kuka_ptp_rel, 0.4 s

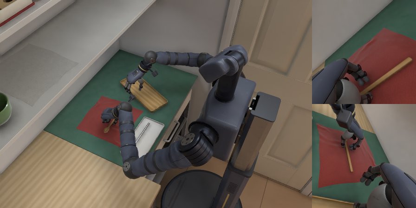R joints 50 45 -49 98 70 -67 -10, 566 -173 898, 0 0 -100, 64 76 0, 45, tips 15 17 124, 24 76 125, 6 77 125, -10 40 66, -21 38 60. L joints 45 15 -58 89 14 -78 54, 603 33 817, 4 0 -100, -100 3 -4, 22, tips 15 -28 124, 24 -65 125, 6 -65 125, -10 -41 64, -21 -39 58. Torso joints 678. Base. Camera -54 845 2105, 29 -60 -74, -89 -45 2

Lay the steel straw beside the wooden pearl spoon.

R: PTP_REL {A1 0.09, A2 0.03, A3 0.02, A4 0.13, A5 0.01, A6 -0.11, A7 0.11}
R: GRIP(44.2)
L: PTP_REL {A1 1.54, A2 0.96, A3 1.00, A4 5.15, A5 1.79, A6 -5.32, A7 -0.01}
L: GRIP(22.1)
L: SET_ring({ring_x 0.1, ring_y -0.2, ring_z 1.4})
SET_torso({t1 -0.9})
